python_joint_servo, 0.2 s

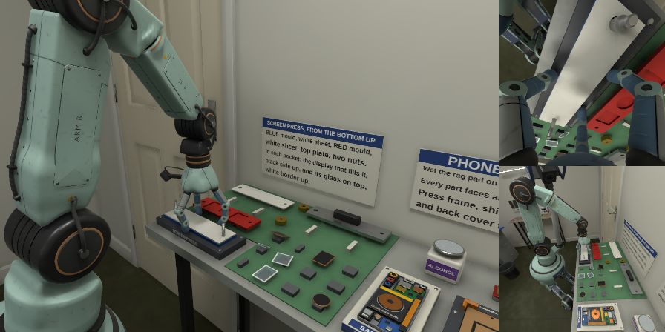R joints -43 -5 134 -13 42 19, 225 202 22, 1 0 -100, 84 54 0, 84, tips 0 -50 146, 43 25 146, -43 25 146. Torso joints 106. Base. Camera 147 -530 422, 25 91 -33, 96 -27 0
arm.servo_j([-0.746, -0.083, 2.333, -0.229, 0.742, 0.334])
arm.gripper.move(0.084)
arm.move_thumb(0.000, -0.050, 0.146)
arm.move_index(0.043, 0.025, 0.146)
arm.move_middle(-0.043, 0.025, 0.146)
torso.move(0.106)
base.move(0.000, 0.000, 0.000)

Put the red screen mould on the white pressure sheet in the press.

arm.servo_j([-0.746, -0.084, 2.334, -0.230, 0.740, 0.335])
arm.gripper.move(0.087)
arm.move_thumb(0.000, -0.051, 0.146)
arm.move_index(0.044, 0.025, 0.146)
arm.move_middle(-0.044, 0.026, 0.146)
